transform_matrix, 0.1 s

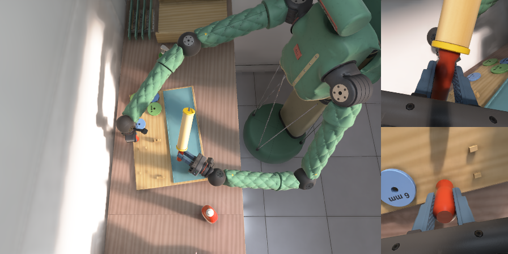R 1057 -59 55, 0 0 -100, 30 95 0, 27. L 853 167 199, 57 -80 20, -56 -56 -61, 27. Base. Camera 875 544 1607, -8 -33 -94, -93 37 -5
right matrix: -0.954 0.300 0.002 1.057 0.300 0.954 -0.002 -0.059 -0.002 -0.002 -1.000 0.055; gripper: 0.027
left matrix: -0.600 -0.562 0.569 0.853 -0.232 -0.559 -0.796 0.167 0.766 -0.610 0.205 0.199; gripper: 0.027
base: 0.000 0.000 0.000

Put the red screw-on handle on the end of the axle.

right matrix: -0.961 0.275 0.005 1.054 0.275 0.961 0.010 -0.062 -0.002 0.011 -1.000 0.075; gripper: 0.000
left matrix: -0.598 -0.563 0.570 0.853 -0.229 -0.561 -0.796 0.167 0.768 -0.607 0.207 0.199; gripper: 0.000
